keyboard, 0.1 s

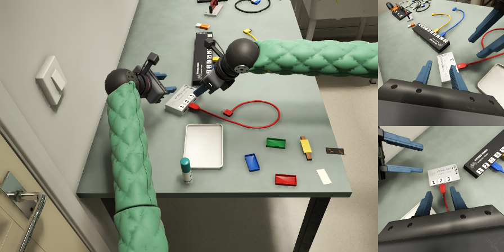R -21 667 788, -53 76 36, 56 0 83, 44. L -130 658 811, 46 57 68, 56 41 -72, 44. Camera 1580, -7 73 68, 100 9 0

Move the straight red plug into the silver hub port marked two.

esc
